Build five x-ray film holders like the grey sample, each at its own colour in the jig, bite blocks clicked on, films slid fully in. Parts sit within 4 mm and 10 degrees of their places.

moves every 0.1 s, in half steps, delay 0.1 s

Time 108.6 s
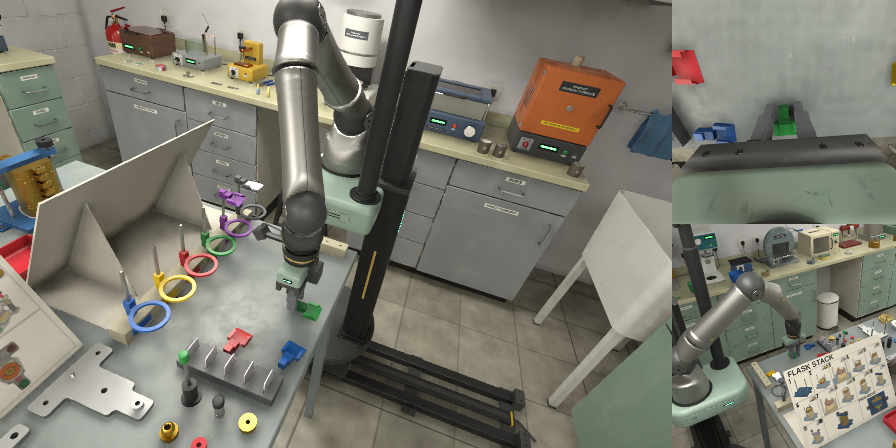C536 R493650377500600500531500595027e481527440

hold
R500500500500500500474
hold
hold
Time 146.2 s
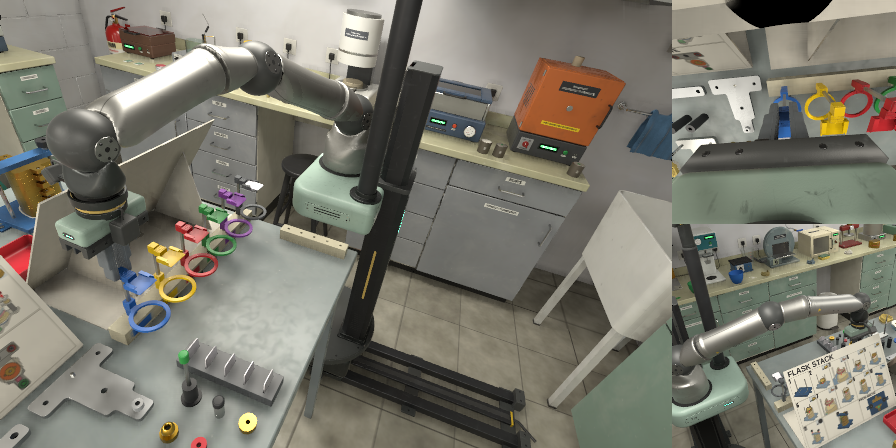C536 R420618357497600500533501594014e461550438

R500490500
R500490500
hold
hold
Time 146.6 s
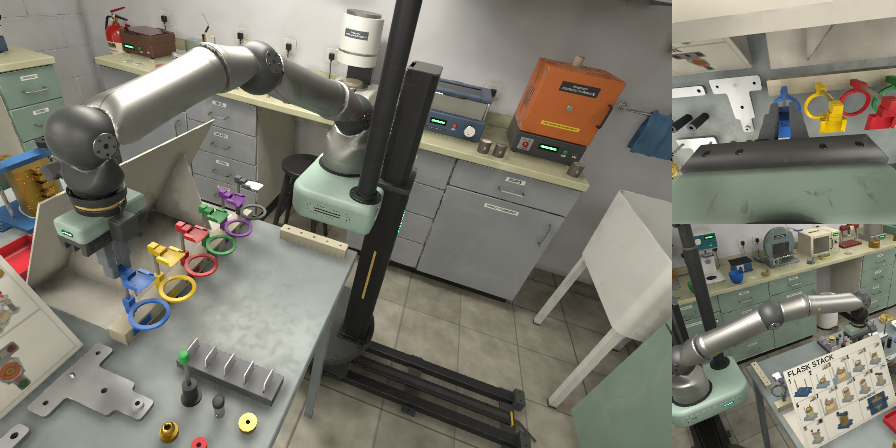C536 R420617357497600501533501594014e461550438

R500502500
R500506500
R500508500
hold
hold
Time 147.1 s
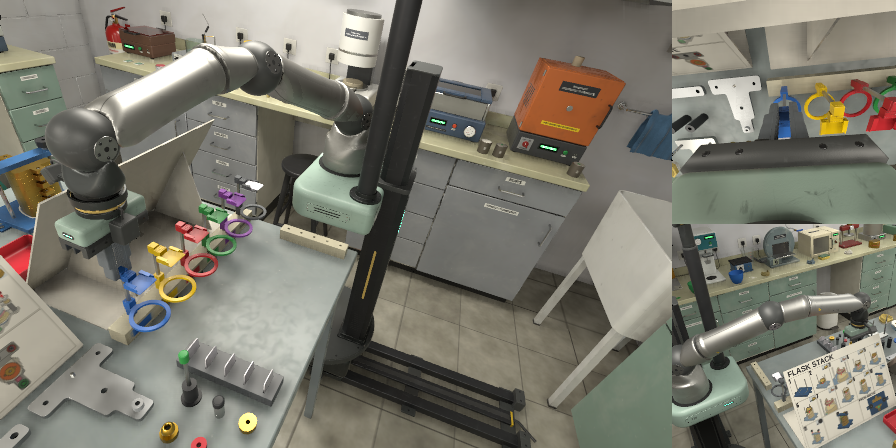C536 R420618357497600501533501594014e461550438

R500500500500500500513
hold
hold
hold
